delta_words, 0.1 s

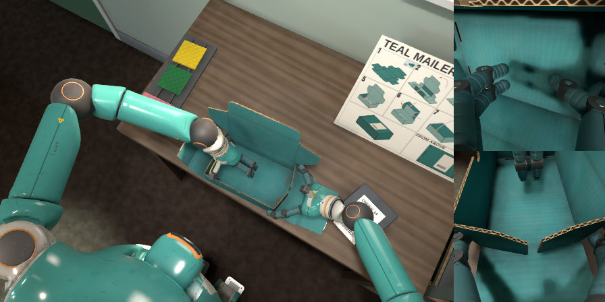R 77 1010 205, -70 58 41, 49 -3 87, 126, tips 0 -77 142, 12 89 138, -12 81 141. L -41 1011 275, 35 93 -12, -82 36 45, 48, tips 0 33 145, 12 -33 146, -12 -33 147. Base. Camera 1042, -8 95 31, 100 8 0

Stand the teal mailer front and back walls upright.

R up 5 away 2 ccw 1 tipleft 1 close 1t500514506i500493503m500483508 L left 1 down 14 tipnear 1 tipright 1 open 14t500514503i500500500m500500500 B500500500
